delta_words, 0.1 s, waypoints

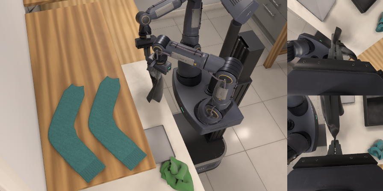R 63 1230 1111, 14 88 -45, -95 0 -30, 2. L 108 1163 932, 0 100 0, -79 0 61, 3. Base. Camera 1466, 3 82 57, 100 -3 0

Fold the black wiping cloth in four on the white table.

R left 5 up 25 tipaway 8 tipleft 3 close 2 L right 2 down 6 near 4 ccw 15 open 1 B500500500
